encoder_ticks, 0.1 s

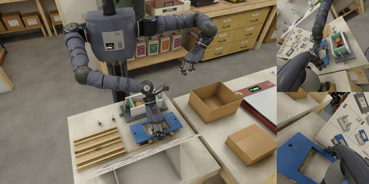R joints 75 -7 -96 68 -138 67 -104, 574 163 27, 0 1 -100, 98 20 0, 96, tips 15 -18 121, 21 109 123, 4 106 126, -13 106 121, -28 100 104. L joints 91 96 -80 116 119 -71 -42, 388 371 224, 0 0 -100, -51 86 0, 37, tips 15 -21 125, 23 -73 125, 6 -73 125, -10 -40 66, -22 -39 60. Torso joints 742. Base. Camera 1110 -3 774, -74 10 -67, 17 98 -4
2903,1972,954,2820,474,2809,861,96,15,-18,121,21,109,123,4,106,126,-13,106,121,-28,100,104,3078,3141,1140,3366,3397,1242,1575,37,15,-21,125,23,-73,125,6,-73,125,-10,-40,66,-22,-39,60,742,0,0,2048

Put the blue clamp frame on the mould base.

2904,1972,953,2821,475,2812,861,95,15,-3,125,21,99,127,4,103,126,-13,102,122,-28,100,104,3078,3141,1140,3365,3397,1242,1574,37,15,-21,124,23,-73,125,6,-73,125,-10,-41,65,-21,-39,60,741,0,0,2048
